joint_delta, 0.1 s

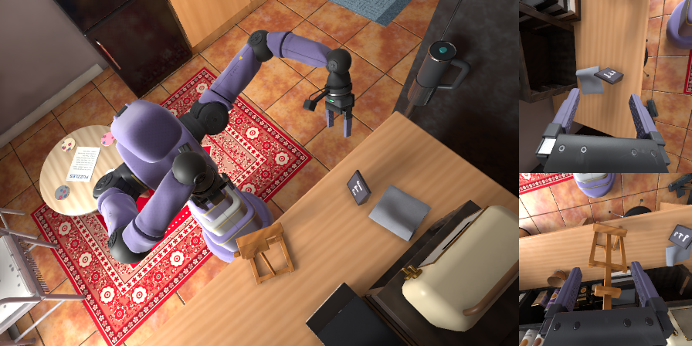R joints 121 7 -67 88 -61 113 -84, 286 36 422, 0 2 -100, 5 100 2, 68. L joints 37 110 -31 85 135 -75 61, 327 410 326, 43 -36 -83, -86 11 -50, 68. Torso joints 456. Camera 599 42 1122, -38 14 -92, 65 74 -15

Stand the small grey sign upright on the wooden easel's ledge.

R500500500500501501500500 L496424371426562664677500
